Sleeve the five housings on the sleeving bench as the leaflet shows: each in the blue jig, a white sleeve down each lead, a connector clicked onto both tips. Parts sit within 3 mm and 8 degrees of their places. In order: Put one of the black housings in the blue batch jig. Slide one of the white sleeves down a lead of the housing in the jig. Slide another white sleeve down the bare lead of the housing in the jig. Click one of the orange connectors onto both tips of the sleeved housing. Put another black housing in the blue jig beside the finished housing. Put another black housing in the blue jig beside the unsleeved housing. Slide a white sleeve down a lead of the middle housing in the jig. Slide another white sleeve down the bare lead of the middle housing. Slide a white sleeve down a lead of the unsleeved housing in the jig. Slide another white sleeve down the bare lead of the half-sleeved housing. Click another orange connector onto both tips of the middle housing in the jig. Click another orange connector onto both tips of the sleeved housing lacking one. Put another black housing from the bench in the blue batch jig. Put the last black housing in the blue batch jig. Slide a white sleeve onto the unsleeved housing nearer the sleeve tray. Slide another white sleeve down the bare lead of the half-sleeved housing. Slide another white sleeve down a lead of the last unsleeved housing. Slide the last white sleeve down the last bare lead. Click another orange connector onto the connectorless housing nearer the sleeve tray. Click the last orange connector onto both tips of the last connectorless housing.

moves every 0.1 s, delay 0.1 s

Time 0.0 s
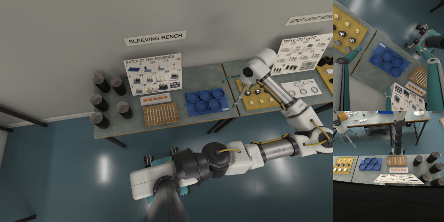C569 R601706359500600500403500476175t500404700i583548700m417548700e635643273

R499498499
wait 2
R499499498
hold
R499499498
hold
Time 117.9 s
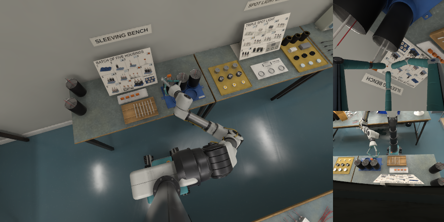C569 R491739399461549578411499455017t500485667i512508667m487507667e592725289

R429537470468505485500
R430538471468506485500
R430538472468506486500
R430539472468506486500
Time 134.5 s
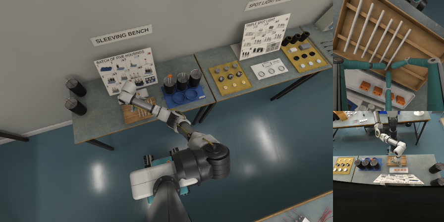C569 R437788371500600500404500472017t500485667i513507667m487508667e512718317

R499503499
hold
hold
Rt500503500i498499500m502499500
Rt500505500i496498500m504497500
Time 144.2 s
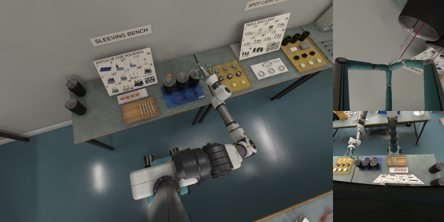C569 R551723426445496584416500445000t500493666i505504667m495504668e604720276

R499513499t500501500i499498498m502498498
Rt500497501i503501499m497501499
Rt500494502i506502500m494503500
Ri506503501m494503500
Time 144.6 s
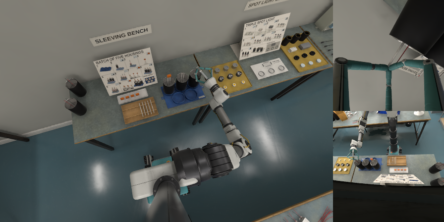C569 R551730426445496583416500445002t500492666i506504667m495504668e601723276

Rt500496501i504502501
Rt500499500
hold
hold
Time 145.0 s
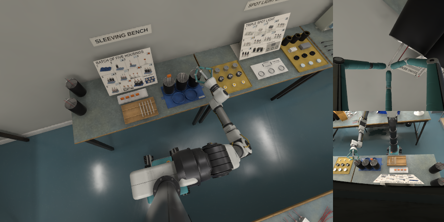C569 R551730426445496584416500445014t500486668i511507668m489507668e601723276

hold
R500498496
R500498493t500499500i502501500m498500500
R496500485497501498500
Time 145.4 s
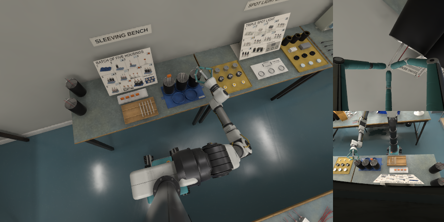C569 R551730426445496584416500445014t500486668i511507668m489507668e601723276

R488502477494502496500
R474507466488502493500
R460512459484503490500
R447517453479504487500
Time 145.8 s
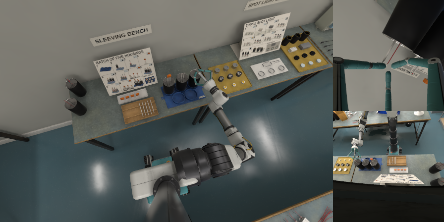C569 R548732420447504584415500447017t500485668i513508668m487507668e604721270

R438520450477504486500e533460511
R435521449475504485500e527460529
R435523448474505485500e513471541
R436525449473505485500e495489548
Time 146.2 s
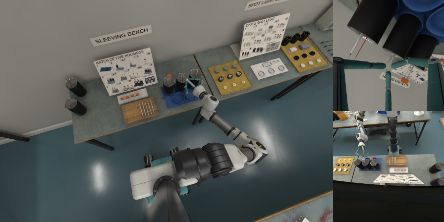C569 R529741405453532582413499451017t500485668i513508668m487507668e614710272

R436526450473505485500
R433526456472504486500
R429526463472504486500
R424526473472504486500
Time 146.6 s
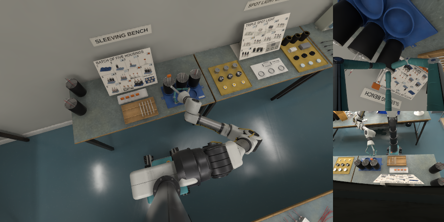C569 R508752388466562570410499457017t500485668i513508668m487507668e607712287

R420526481472504486500
R417526487472504487500
R416526490472504488500
R416526492472504488500
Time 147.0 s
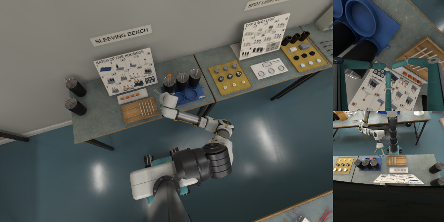C569 R483763379480585548408500461017t500485668i513508668m487507668e576724306

R417527493472504489500
R423528493474504490500
R431530493477504492500
R447529494482503494500
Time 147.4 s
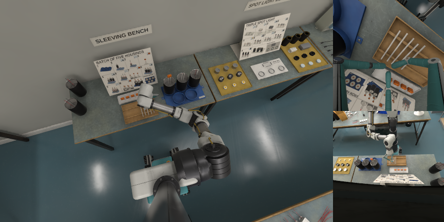C569 R457774375493598518406500466017t500485668i513508668m487507668e540723319

R463527496488502496500
R480522497493501498500
R491516498
R498509499
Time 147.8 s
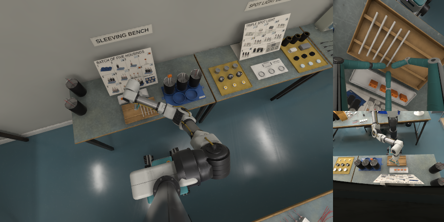C569 R443783373500600500405500469017t500485668i513508668m487507668e520717322

hold
hold
hold
hold
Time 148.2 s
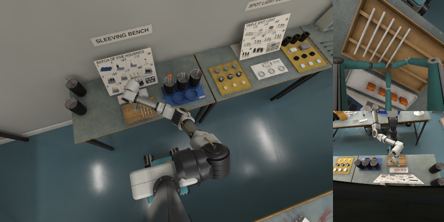C569 R443786373500600500405500469017t500485668i513508668m487507668e519717321

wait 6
R500500499
hold
hold
R500501498
R500502497
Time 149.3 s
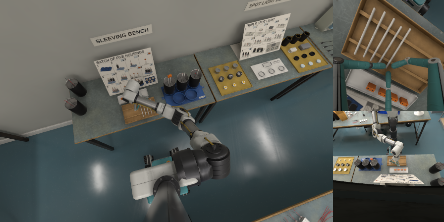C569 R443786373500600500405500469017t500485668i513508668m487507668e519717321

R500505497
R500507497
R500507497
R499506497
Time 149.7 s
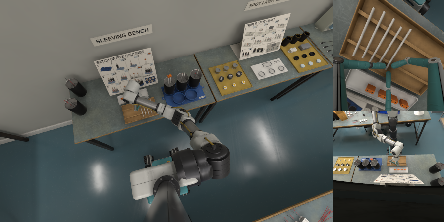C569 R443788372500600500405500469017t500485668i513508668m487507668e519718321

R499503498
hold
hold
Rt500505500i496498501m505498500
hold
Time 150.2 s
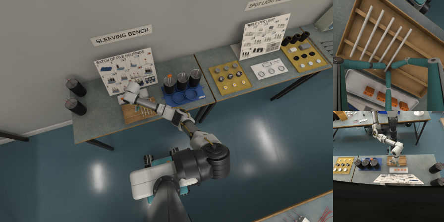C569 R443789372500600500405500469017t500485668i513507667m487507668e519718320

Rt500505500i496498501m505498500
Rt500505500i496498500m504497500
Rt500501500i496497500m504497500
Ri496497500m505497499
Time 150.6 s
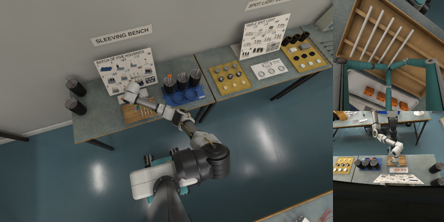C569 R443789372500600500405500469006t500491668i509505667m493505668e519718320

Ri496497500m505497499
Ri496497500m500499499
Rt500503498i498498499m502498498
Rt500506496i496497497m505496496
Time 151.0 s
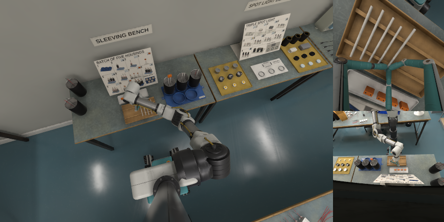C569 R443789372500600500405500469002t500490668i505504668m495503669e519718320

hold
Rt500504498
hold
hold
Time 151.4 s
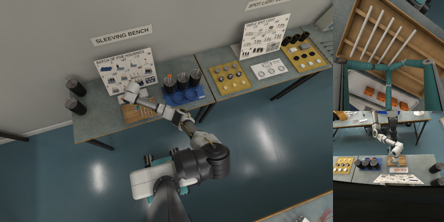C569 R443789372500600500405500469000t500493666i505504667m495503668e519718320

R500497499
R501492499501500500500
R505484500503501501500
R513475500507501502500
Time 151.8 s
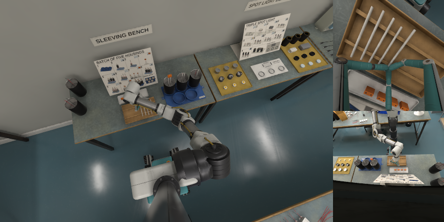C569 R443789372500600500405500469000t500492666i505504667m495503668e519718320

R527466501513502504500
R542459502520503506500
R556455503527504508500
R565452503532505509500
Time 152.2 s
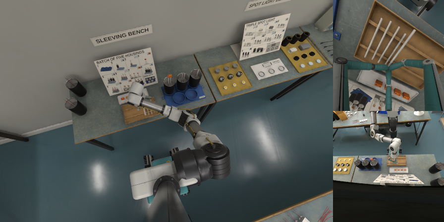C569 R451779373496599513404500471000t500492666i505504667m495503668e532722319

R570451504534505509500
R571451504535505508500
R570451505534505507500
R569452506532505507500
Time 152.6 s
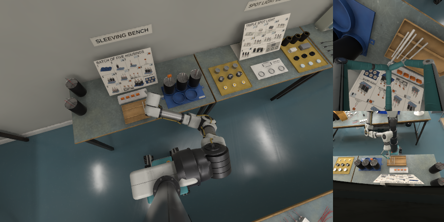C569 R472762378488586549403500476000t500492666i505504667m496503668e562727311

R568452510529504506500
R567452515527504505500
R564452522525504504500
R560454529524503504500
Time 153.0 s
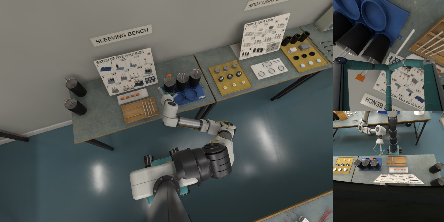C569 R495745383485564576402500481000t500492666i505504667m496503668e588722301

R556454537523503503500
R554455542522503503500
R553455545522503503500
R553455546521503503500
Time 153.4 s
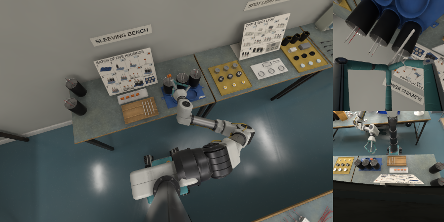C569 R515729396487541590401500485000t500492666i505504667m496503668e606711294

R553456546521503502500
R553455547521503502500e524472493
R551459545520503502500
R547462542518502502500
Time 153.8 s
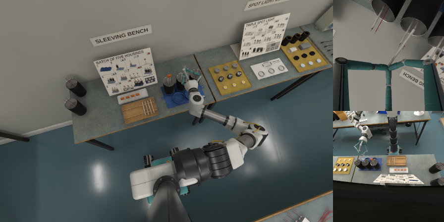C569 R533712412489518598401500489000t500492666i505504667m496503668e615701291

R539473534515502501500
R529482525511501501500
R517492515507501501500
R508498507
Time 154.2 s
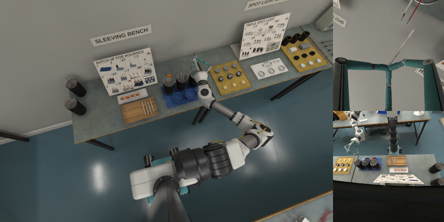C569 R548701425491500600400500491000t500492666i505504667m496503668e618698290

hold
hold
hold
hold
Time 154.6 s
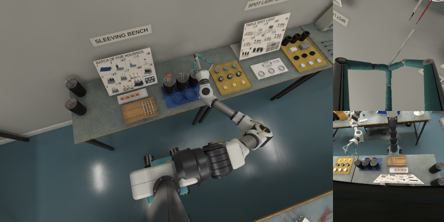C569 R550701427492496600400500492000t500492666i505504667m496503668e617699290

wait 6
R499497499
hold
hold
hold
hold
hold
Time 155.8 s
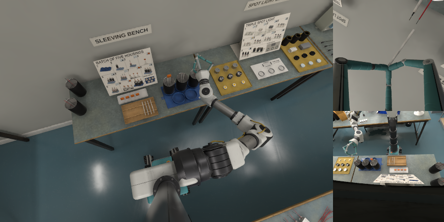C569 R550701427492496600400500492000t500492666i505504667m496503668e617699290

hold
R499499498
hold
R500500498
R501501499
R501504499
R500506499
R499508499
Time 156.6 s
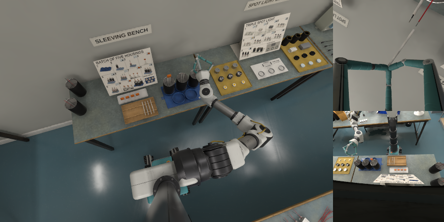C569 R550702427492496600400499492000t500492666i505504667m496503668e617699289

R499508499
R499508499
R499507498
hold
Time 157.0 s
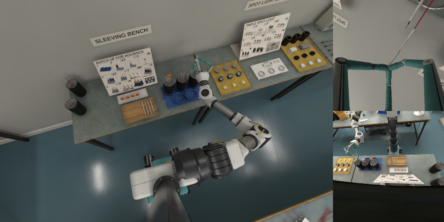C569 R550705427492496600400500492000t500492666i505504667m496503668e616700289

hold
R499499499
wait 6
R499507498
R498517498e497506497
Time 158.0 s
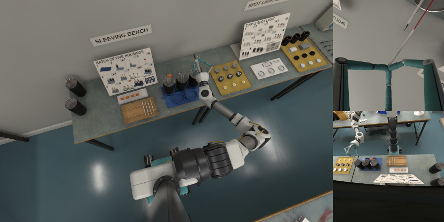C569 R551706427492496600400500492000t500492666i505504667m496503668e616701288

R498531497e493512496
R497541497e490516495
R498547497
R498547498
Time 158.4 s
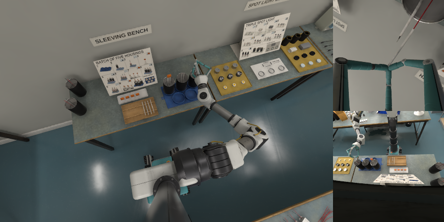C569 R550715427492496600400500492000t500492666i505504667m496503668e614705287

R499537499
R499526499
R499513499t500501499i499499498m502498497
Rt500497501i503501500m497501499
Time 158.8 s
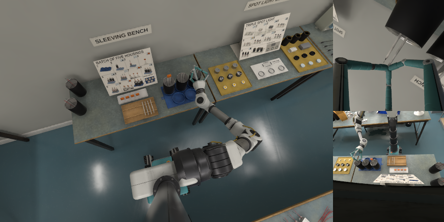C569 R550729427492496600400499492000t500492666i505504667m496503668e609711286

Rt500495501i506503500m493503499
Rt500495502m493503500
hold
hold
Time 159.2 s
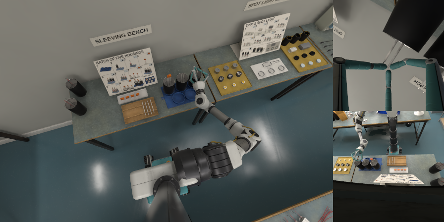C569 R550731427492496600400500492011t500488667i510506667m490506667e609711286

hold
R499497496
R500495494
R500486490m501500500
R500475487t500497499i503501500m498501500
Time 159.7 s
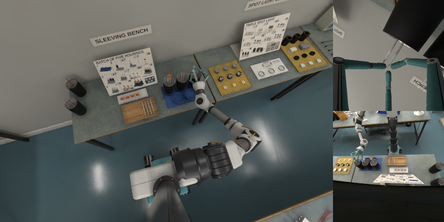C569 R550730426492497600400500492014t500487668i511507667m488507667e610711285

R497460480t500492499i508504500m493504500
R494450473t500492500e523474493
R490447466m495503500
R488450464
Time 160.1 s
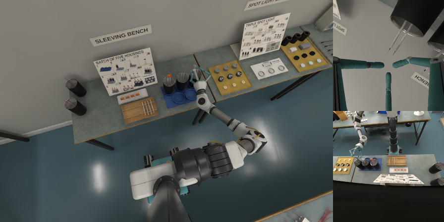C569 R550720420492497600400499492028t500479667i518510667m483510667e615706283

R489462468
R492474475
R495486485
hold
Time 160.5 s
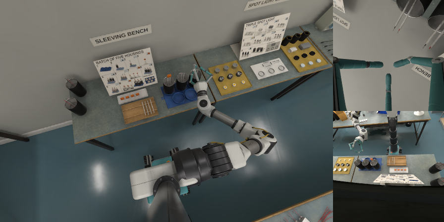C569 R546706410491497600400500491031t500478668i519511667m481511667e621698281

hold
hold
B501500500
B507506501
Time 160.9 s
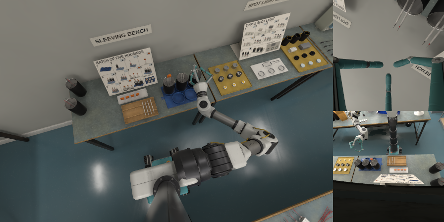C569 R546705408492497600400500492031t500478668i519511667m481511667e621698281

B519516502
B529526502
B532529502
B527525502
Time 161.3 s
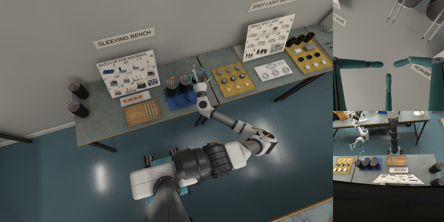C569 R543705408492497600400499491031t500478668i519511667m481511667e619698279

B515514502
hold
hold
hold
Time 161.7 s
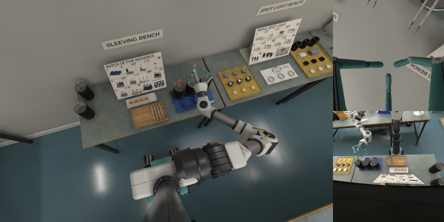C569 R548704409492496600400500492031t500478668i519511667m481511667e625698281

hold
hold
hold
hold
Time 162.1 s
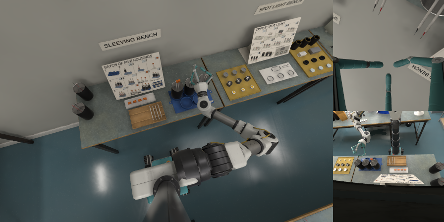C569 R546705408492496600400499492031t500478668i519511667m481511667e621697280

hold
hold
hold
R493498497498497500500
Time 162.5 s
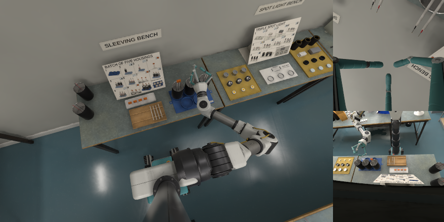C569 R546705408492496600400500492031t500478668i519511667m481511667e621698281

R484497495494493499500
R468495491488487497500
R454494488483481495500
R442493485480476494500
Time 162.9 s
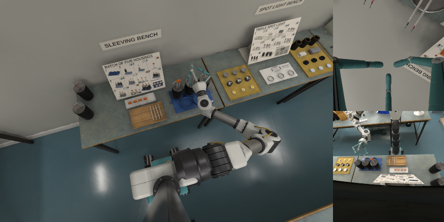C569 R539705407483505598402500483031t500478668i519511667m481511667e622694282

R436493484478473492500
R435495484477473490500
R438498485478473488500
R440504486479473487500
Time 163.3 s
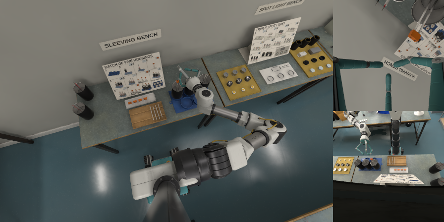C569 R516705402457531585411501454031t500478668i519511667m481511667e624683291

R442516487479471485500
R442528488479469482500
R445544490479468478500
R447555490481466476500
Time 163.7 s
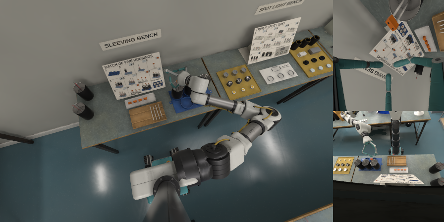C569 R496713397441557557431501428031t500478668i519511667m481511667e618678307

R448563490483466474500
R448566489485465472500
R447568489488466471500
R447568489491466470500
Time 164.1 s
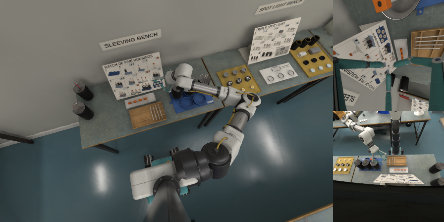C569 R479736392447582521464501407031t500478668i519511667m481511667e600679327

R447569489495466469500
R447568488499466469500
R450568488501469471500
R455565488503472474500
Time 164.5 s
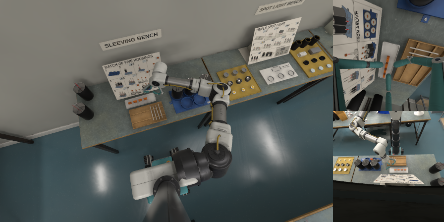C569 R464761387475597499504500400031t500478668i519511667m481511667e567682342

R466557491504478480500
R476548493504484486500
R487535496503491492500
R494522497
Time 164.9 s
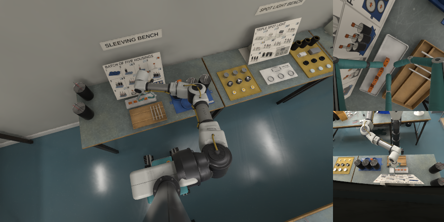C569 R456781384498600498529499404031t500478668i519511667m481511667e539687345

R498511499502499499500
hold
hold
hold
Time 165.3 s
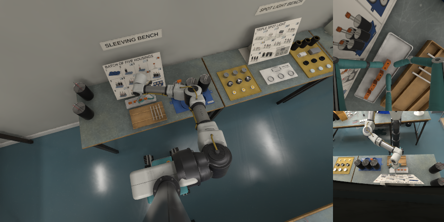C569 R455786384500600500531500405031t500478668i519511667m481511667e534689343

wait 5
R499499498
hold
hold
hold
R499499499
hold
hold
hold
hold
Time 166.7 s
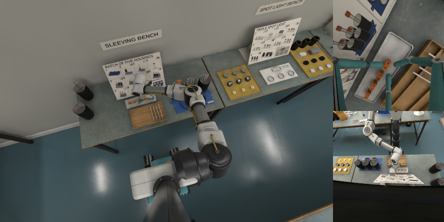C569 R454786384500600500531500405031t500478668i519511667m481511667e534689343

hold
R500503499
R501506498t500502500i498499500m502499500
R501508498t500503498i496498498m503498498
R500506499t500502500i498499500m502499500
R499504499t500502499i498499499m502499499
